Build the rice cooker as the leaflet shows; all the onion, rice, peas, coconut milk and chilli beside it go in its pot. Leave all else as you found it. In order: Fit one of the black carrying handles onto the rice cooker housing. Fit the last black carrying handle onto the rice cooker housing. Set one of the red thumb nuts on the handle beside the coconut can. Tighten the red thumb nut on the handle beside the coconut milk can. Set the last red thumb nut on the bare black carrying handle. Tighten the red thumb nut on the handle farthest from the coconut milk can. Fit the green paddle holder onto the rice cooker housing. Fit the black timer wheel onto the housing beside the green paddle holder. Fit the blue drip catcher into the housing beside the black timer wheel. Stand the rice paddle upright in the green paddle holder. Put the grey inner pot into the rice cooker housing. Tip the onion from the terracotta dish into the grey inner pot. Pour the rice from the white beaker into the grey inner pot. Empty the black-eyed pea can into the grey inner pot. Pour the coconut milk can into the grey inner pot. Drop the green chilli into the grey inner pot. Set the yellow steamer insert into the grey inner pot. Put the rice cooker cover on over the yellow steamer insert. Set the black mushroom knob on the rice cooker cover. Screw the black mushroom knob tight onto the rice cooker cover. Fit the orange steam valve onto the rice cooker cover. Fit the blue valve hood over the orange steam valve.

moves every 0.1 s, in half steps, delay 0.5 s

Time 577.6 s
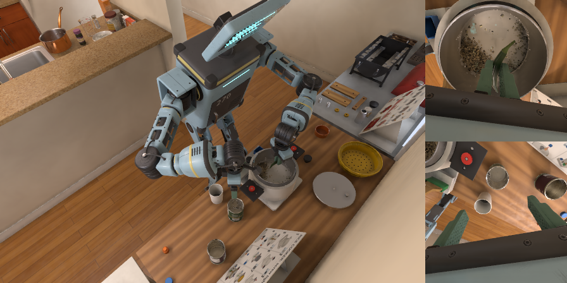C552 R502734366501600500495500400100e427695371 L555763409500600500539500408013e594705476

L500560500
L500550500
L500536500
L500522500
L500510500
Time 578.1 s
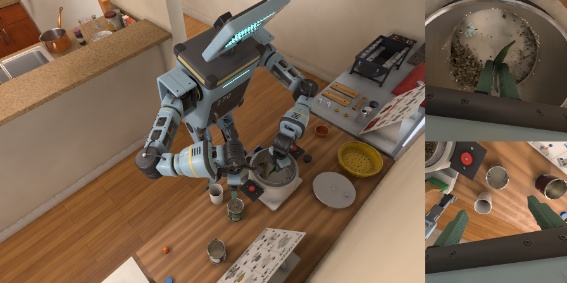C552 R502734366501600500495500400100e427695371 L555780409500600500539500408013e592712476

L500504500
hold
hold
L500500500500500500522
L500498500
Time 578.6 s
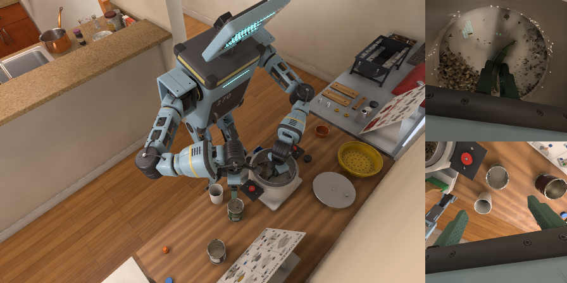C552 R502734366501600500495500400100e427695371 L555790409500600500539500408013e590719477

L501490498
L501476498
L500454500e511472498
L500436500e515462496
L500422500e515458496
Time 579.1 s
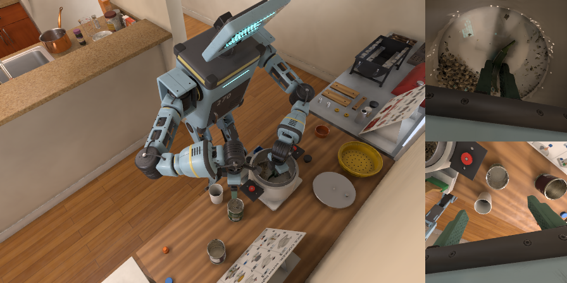C552 R502734366501600500495500400100e427695371 L555790409500600500539500408021e589719477

L500416500500500500497
L508414503500498500500
L518424509502496501497
L550448520502490501500
L580474530500484500497e549482545
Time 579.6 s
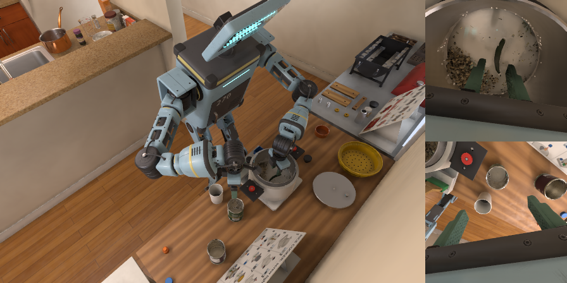C552 R502734366501600500495500400100e427695371 L555779409500600499539500408035e592714476

L595494537500480500500e553488555
L597500538500480500497
L598506539501480498500
L597512538501480498497
L597518538500480500500
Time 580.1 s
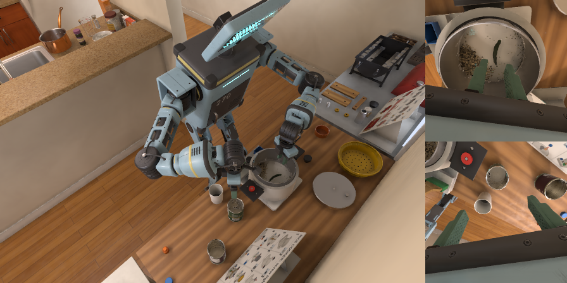C552 R502734365501600500495500400100e427695371 L562760412499600500544500410026e598705479

L597518538500480500497
L597520538500480500500e524500551
L594520538500480500500e521498546
L595522537500480500500e517502543
L595524537500480500500e514506538
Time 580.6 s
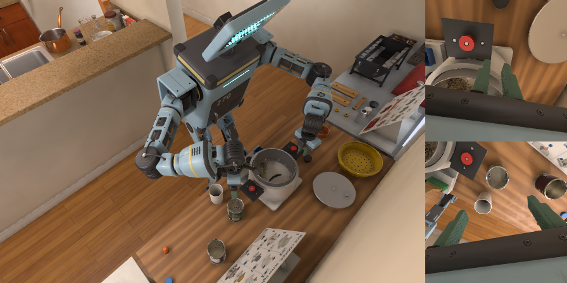C552 R502734366501600500495500400100e427695371 L591762423500600500562500421020e612704498

L595526537500480500500e510506533
L595526537501480498500e507506528
L592530537501480498500e504508521
L591530536498480499500e502508517
L581526532498482499500
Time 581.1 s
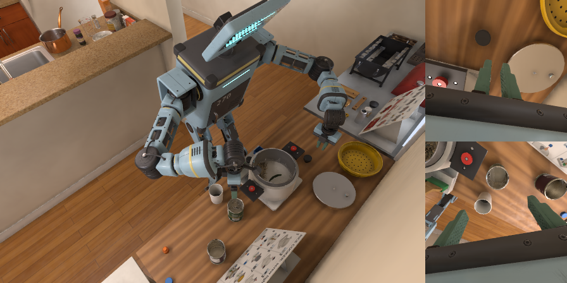C552 R502734366501600500495500400100e427695371 L617768433500600500575500434017e617705510

L568522526500486500500
L546518519501492498500
L528508509500494497500
L514502505
L503500502500500500500
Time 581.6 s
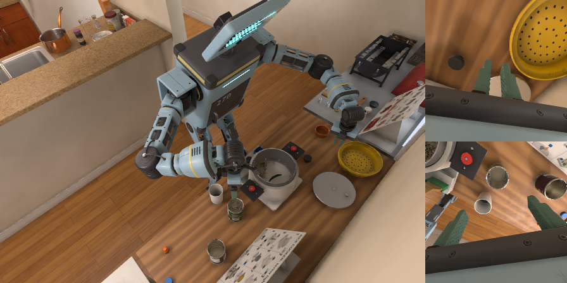C552 R502734366501600500495500400100e427695371 L640775442500600500585500448017e618707515

hold
hold
hold
hold
hold
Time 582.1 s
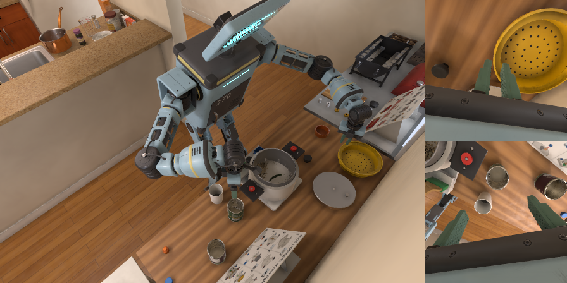C552 R502734366501600500495500400100e427695371 L649778446501600500589499454017e618708515

hold
L500508500
L500520500
L498538499
L498550499
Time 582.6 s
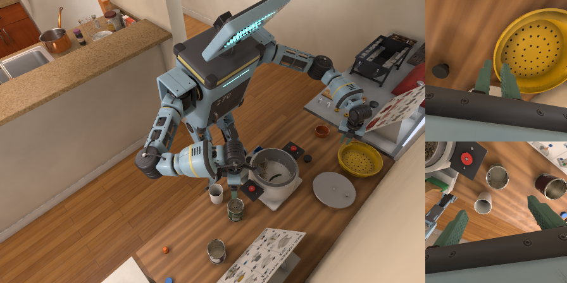C552 R502734366501600500495500400100e427695371 L649778446501600500588499453017e618708515

L497556500
L499554502
L500546500
L500536500
L500526500
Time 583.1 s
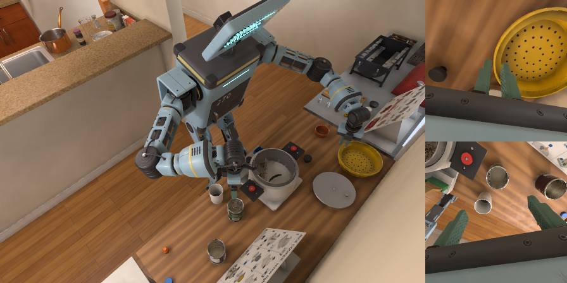C552 R502734366501600500495500400100e427695371 L649785445501600500588500453017e616712513

L500520500
hold
L500502500
L500500500500500500483
hold
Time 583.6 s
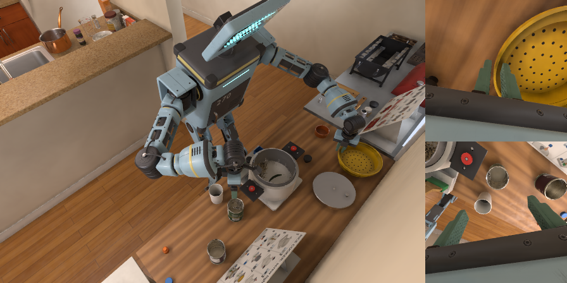C552 R502734366501600500495500400100e427695371 L648796446500600500588500453017e614717511

hold
hold
hold
hold
hold
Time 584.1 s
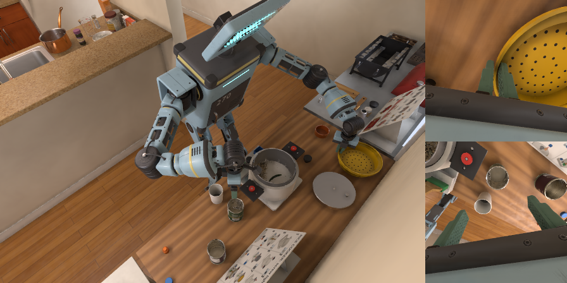C552 R502734366501600500495500400100e427695371 L648798446501600500588499453004e613718510

L500490500
L498476499e511482508
L497452498498504499500
L488434496498510499500
L466426489498528499500
